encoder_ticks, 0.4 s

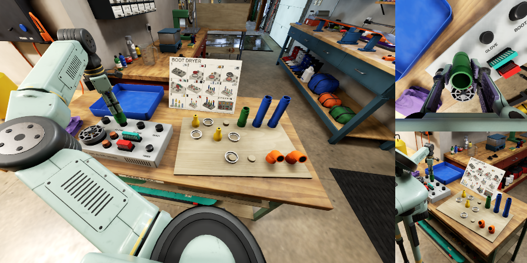R joints -77 108 83 58 78 105 58, 659 456 172, 0 0 -100, -67 -75 0, 39. Torso joints 608. Base. Camera 236 13 519, 69 11 -72, 16 -99 0
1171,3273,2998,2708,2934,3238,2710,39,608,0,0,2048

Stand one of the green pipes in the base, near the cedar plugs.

1162,3255,3005,2732,2941,3220,2700,35,608,0,0,2048
